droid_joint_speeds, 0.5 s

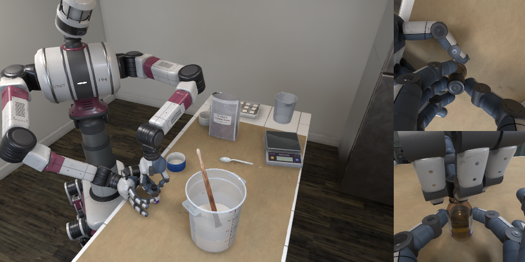R joints 75 5 52 86 -44 48 46, 552 169 35, 64 76 -14, 76 -64 0, 25, tips 0 -22 144, 23 78 145, 0 21 146, -23 78 145. L joints 95 34 72 89 94 75 122, 557 177 84, 1 0 -100, 38 92 0, 16, tips 0 14 144, 23 -12 147, 0 -20 146, -23 -12 147. Torso joints 311. Camera 1355 15 874, -77 32 -56, 38 93 1

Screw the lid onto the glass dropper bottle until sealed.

[0.00, 0.00, 0.00, 0.00, 0.00, 0.00, 0.00, 0.92, 0.000, 0.000, 0.000, 0.000, 0.000, 0.000, 0.000, 0.000, 0.000, 0.000, 0.000, 0.000, -0.01, -0.02, 0.00, -0.03, 0.01, 0.00, -1.88, 0.99, 0.000, 0.000, 0.000, 0.000, 0.000, 0.000, 0.000, 0.000, 0.000, 0.000, 0.000, 0.000, 0.000]
